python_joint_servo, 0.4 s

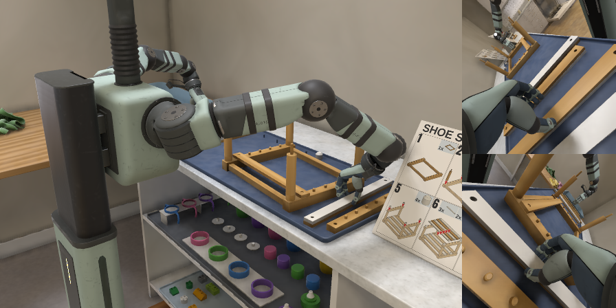R joints 112 34 -3 60 -50 -64 -81, 509 -336 27, -5 1 -100, -6 100 1, 25, tips 13 20 104, 18 58 105, 3 58 105, -11 58 102. L joints 109 42 20 42 11 -87 -130, 526 430 67, -4 -1 -100, 1 100 -1, 41, tips 13 -12 104, 18 -66 105, 3 -66 105, -11 -67 102. Torso joints 676. Base. Camera -428 -1072 634, 55 75 -38, 80 -60 -2
right.servo_j([1.949, 0.598, -0.051, 1.051, -0.866, -1.119, -1.419])
right.gripper.move(0.025)
right.move_thumb(0.013, 0.020, 0.104)
right.move_index(0.018, 0.058, 0.105)
right.move_middle(0.003, 0.058, 0.105)
right.move_ring(-0.011, 0.058, 0.102)
left.servo_j([1.902, 0.733, 0.347, 0.730, 0.199, -1.514, -2.261])
left.gripper.move(0.041)
left.move_thumb(0.013, -0.012, 0.104)
left.move_index(0.018, -0.066, 0.105)
left.move_middle(0.003, -0.066, 0.105)
left.move_ring(-0.011, -0.067, 0.102)
torso.move(0.676)
base.move(0.000, 0.000, 0.000)

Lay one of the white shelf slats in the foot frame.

right.servo_j([2.013, 0.597, -0.071, 1.082, -0.872, -1.139, -1.397])
right.gripper.move(0.010)
right.move_thumb(0.014, 0.037, 0.100)
right.move_index(0.017, 0.047, 0.102)
right.move_middle(0.003, 0.054, 0.104)
right.move_ring(-0.011, 0.055, 0.101)
left.servo_j([1.903, 0.735, 0.346, 0.732, 0.199, -1.513, -2.262])
